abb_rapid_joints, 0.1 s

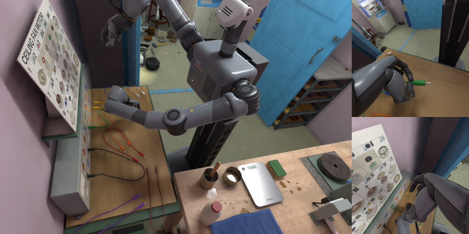R joints 135 74 -100 100 -82 104 -29, 514 -182 534, 49 19 -85, -9 -96 -26, 18, tips 18 22 108, 26 71 109, 6 44 75, -13 40 67. L joints 72 2 -79 48 -75 81 99, 405 -162 94, -2 27 -96, 74 65 16, 0, tips 16 -34 108, 24 -49 109, 6 -44 66, -13 -42 58. Torso joints 765. Base. Camera 672 541 951, -42 -53 -74, -87 47 16
T_ROB_R: MoveAbsJ [134.8,73.9,-100.3,99.8,-82.1,104.2,-28.8], vmax, fine, tool0;
T_ROB_R: g_MoveTo 18.2;
T_ROB_R: Set_thumb [17.6,22.5,107.7];
T_ROB_R: Set_index [26.1,70.6,109.0];
T_ROB_R: Set_middle [5.6,43.8,75.4];
T_ROB_R: Set_ring [-13.1,40.5,66.9];
T_ROB_L: MoveAbsJ [71.8,2.4,-79.0,47.6,-75.1,80.8,99.5], vmax, fine, tool0;
T_ROB_L: g_MoveTo 0.0;
T_ROB_L: Set_thumb [16.4,-34.2,107.6];
T_ROB_L: Set_index [24.1,-48.9,108.8];
T_ROB_L: Set_middle [5.6,-44.0,65.8];
T_ROB_L: Set_ring [-13.5,-42.4,57.9];
Set_torso [764.9];
Set_base [0.0,0.0,0.0];

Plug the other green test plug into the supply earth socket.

T_ROB_R: MoveAbsJ [134.8,74.0,-100.3,99.9,-82.1,104.2,-28.8], vmax, fine, tool0;
T_ROB_R: g_MoveTo 18.5;
T_ROB_R: Set_thumb [17.7,22.7,107.9];
T_ROB_R: Set_index [26.2,70.9,108.9];
T_ROB_R: Set_middle [5.6,43.7,74.8];
T_ROB_R: Set_ring [-13.2,40.7,66.9];
T_ROB_L: MoveAbsJ [77.1,3.0,-81.6,55.9,-78.2,84.9,98.6], vmax, fine, tool0;
T_ROB_L: Set_thumb [18.3,-42.1,104.4];
T_ROB_L: Set_index [23.6,-41.4,103.7];
T_ROB_L: Set_middle [5.6,-44.1,66.4];
T_ROB_L: Set_ring [-13.4,-42.4,57.7];
